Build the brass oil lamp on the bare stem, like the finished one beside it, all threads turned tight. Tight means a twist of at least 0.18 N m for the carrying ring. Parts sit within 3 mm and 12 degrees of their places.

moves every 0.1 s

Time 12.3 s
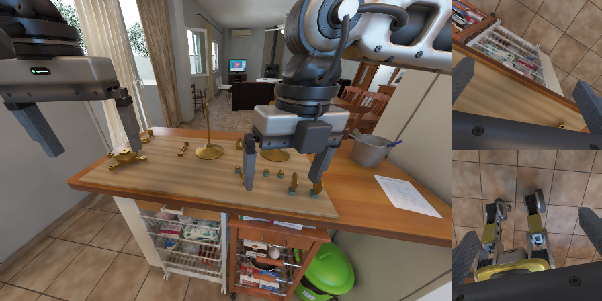C531 R522544301500600500599500515110e593501293 L445530304500600500401500485110e394488255 E492531

hold
R507502502
R518504505
R530507509
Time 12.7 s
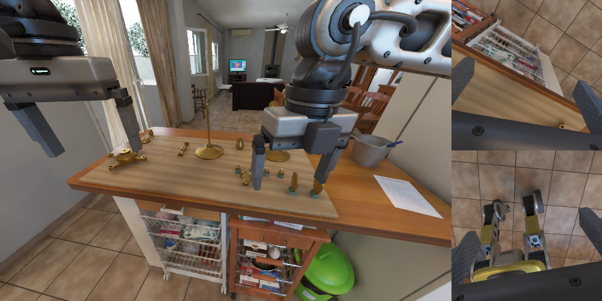C531 R527545303500600500599500515110e596503291 L445530304500600500401500485110e394488255 E492531

R538509512
R543511513
R544511514e529521477
R544511514e525518476
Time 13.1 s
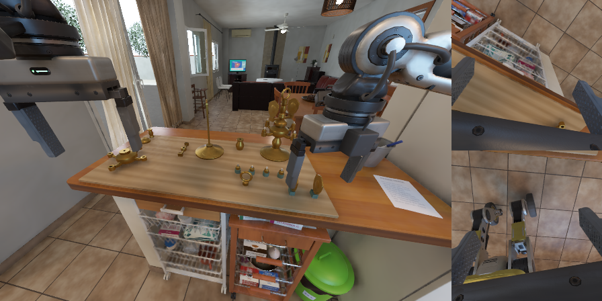C531 R543550308499600500599501515110e609512283 L445530304500600500401500485110e394488255 E492531

R543510514
R537509511
R529507509
R518504506
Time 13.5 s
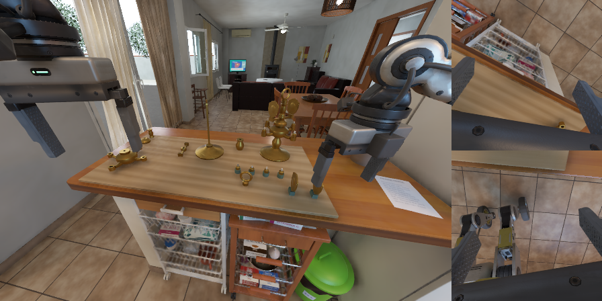C531 R560554313499600500599501515110e617520274 L445530304500600500401500485110e394488255 E492531

R507502502
hold
hold
hold
hold
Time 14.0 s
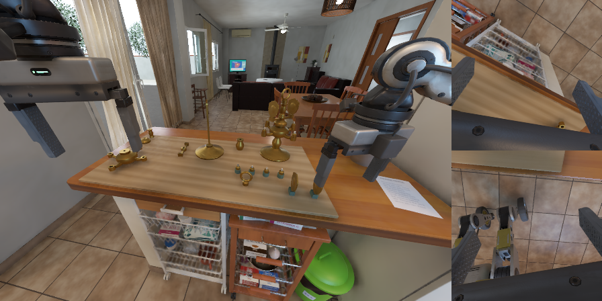C531 R562554314500600500599500515110e618521274 L445530304500600500401500485110e394488255 E492531

R499499500 L500499500
R500494500e499492500 L500494500e500494500
R500486500e500484500 L500486500e500486500
R500481500e500480500 L500481500e500481500
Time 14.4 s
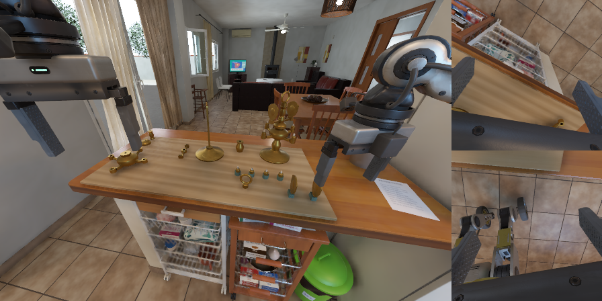C531 R561554314500600500599500515110e618521274 L445530304500600500401500485110e394489255 E492531

R500482500e500481500 L500482500e500481500
R500487500e500486500 L500487500e500486500
hold
hold
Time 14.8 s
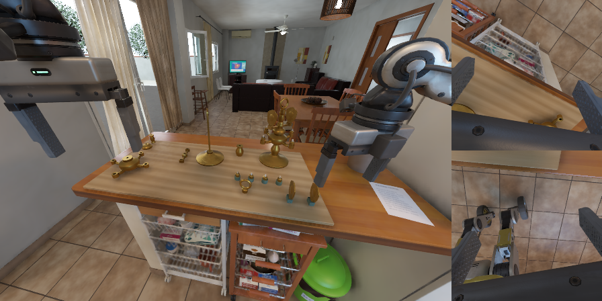C531 R562554314500600500599500515110e618520273 L445530304500600500401500485110e394488255 E492531

hold
hold
hold
B500500504
B500500513
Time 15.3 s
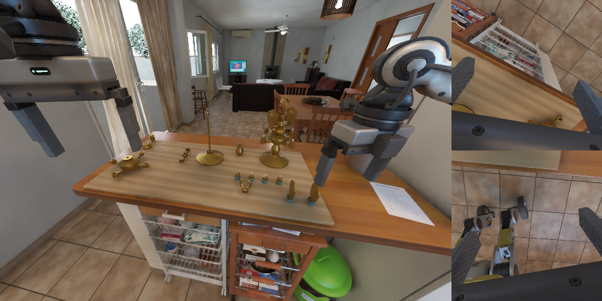C531 R561554314500600500599500515110e618520273 L445530304500600500401500485110e394488255 E492531

B500500525
B500500537
R499499501 L499500500 B500500548
B500500557
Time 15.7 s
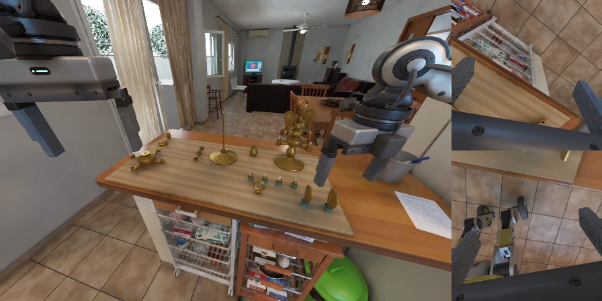C531 R561554314500600500599500515110e617520274 L445530304500600500401500485110e394488255 E492531

R499500500 L499500499 B500500564
B500500569
B500500573
B500500576
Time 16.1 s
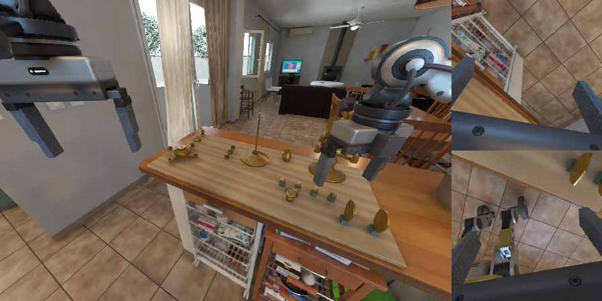C531 R561554314500600500599500515110e617520274 L445530303500600500401500485110e394488255 E492531

B500500577
B500500574
B500500570
R500500500 B500500565
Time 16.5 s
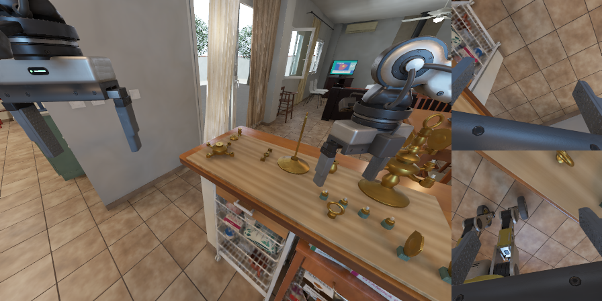C531 R561554314500600500599500515110e618520274 L445530303500600500401500485110e394488255 E492531

B500500558
B500500548
B500500538
R501500500 B500500528
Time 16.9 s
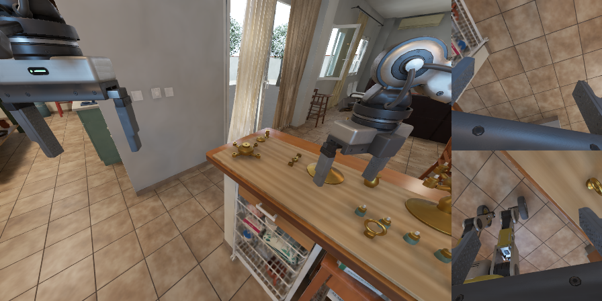C531 R561554314500600500599500515110e617520275 L445530303500600500401500485110e393488253 E492531

L501500501 B500500516
R502500499 B502500505
B510500500
B523500499
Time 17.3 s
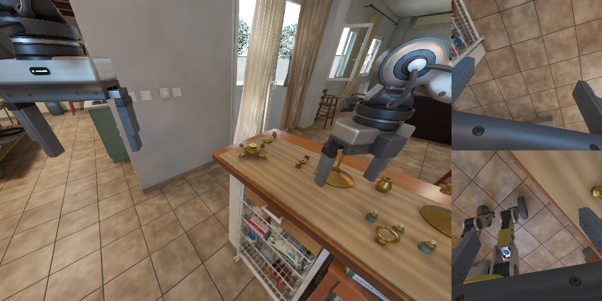C531 R562554314500600500599500515110e618520275 L445530304500600500401500485110e394488256 E492531

B536500500
B547500500
B555500500
B559500500
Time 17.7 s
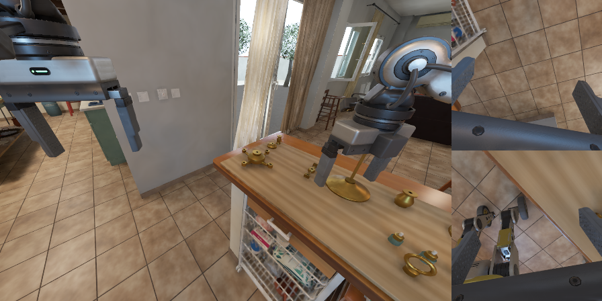C531 R562554314500600500599500515110e618520274 L445530304500600500401500485110e394488255 E492531

B561500501
B560500501
B556500500
B548500500
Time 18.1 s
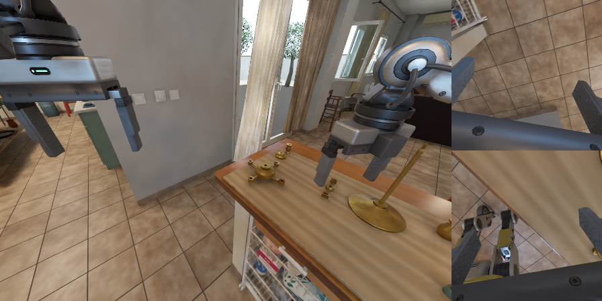C531 R562554314500600500599500515110e618520273 L445530304500600500401500485110e394488254 E492531

B538500500
B526500500
B513500500
B503500498
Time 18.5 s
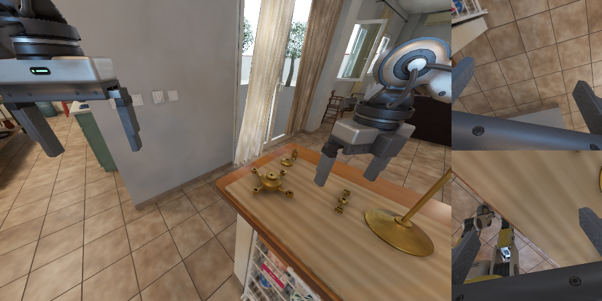C531 R562554314500600500599500515110e618520273 L445530304500600500401500485110e394488254 E492531

R500499498 B498500492
B498500483
B500500475
L501500501 B501500467
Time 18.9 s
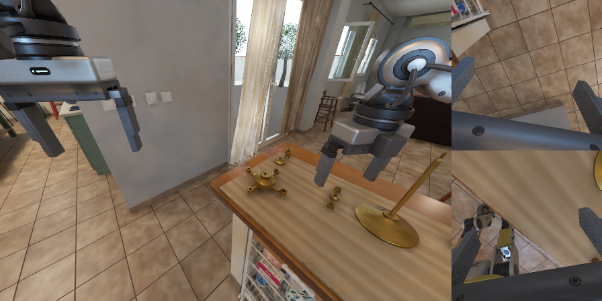C531 R562554314500600500599500515110e618520274 L445530304500600500401500485110e394488255 E492531

B501500459
R501500499 B501500451
L501500500 B500500445
B500500439
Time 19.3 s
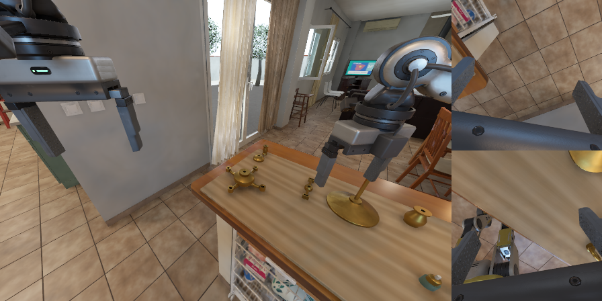C531 R562554314500600500599500515110e619520271 L446530304500600500401500485110e395488257 E492531

B500500434
B500500430
B500500426
B500500422
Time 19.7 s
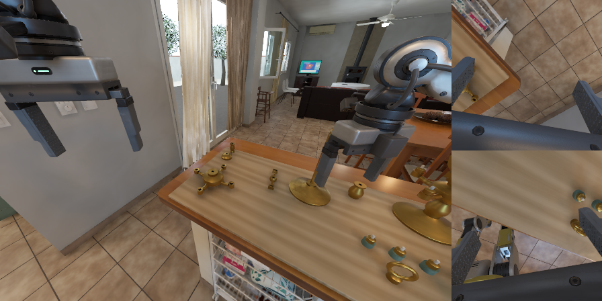C531 R562554314500600500599500515110e618520273 L446530304500600500401500485110e394488255 E492531

B500500420
R501500499 B500500419
B500500419
R500500500 B500500420
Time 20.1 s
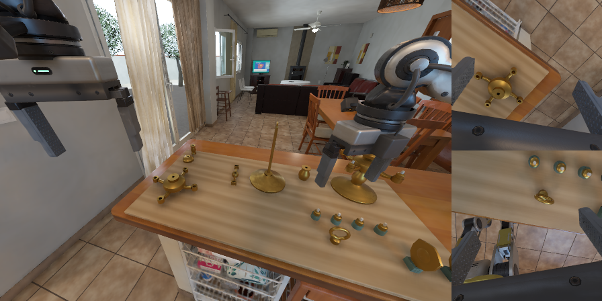C531 R562554313500600500599500515110e618520273 L446530304500600500401500485110e394488255 E492531

B500500421
B500500423
B500500426
B500500431
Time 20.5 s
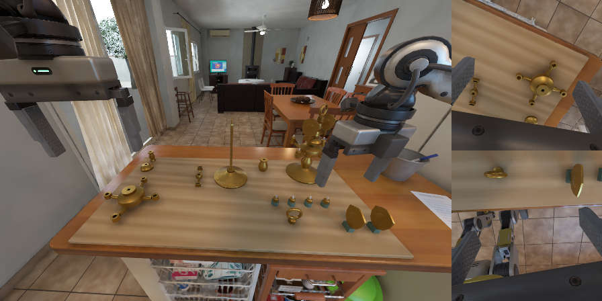C531 R562554314500600500599500515110e618520273 L446530304500600500401500485110e394488255 E492531

B500500436
B500500441
B500500447
B500500453
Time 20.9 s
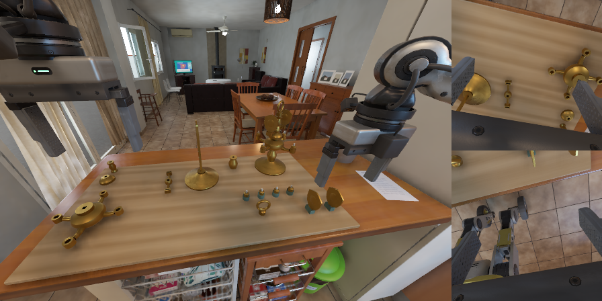C531 R562554314500600500599500515110e618520273 L446530304500600500401500485110e394488255 E492531

R499500500 B500500461
B500500469
L499500500 B500500477
B500500484
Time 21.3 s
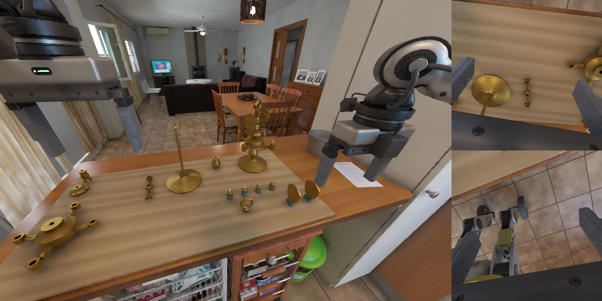C531 R562554314500600500599500515110e618520272 L446530304500600500401500485110e394488256 E492531

R499500501
hold
L499500500
hold
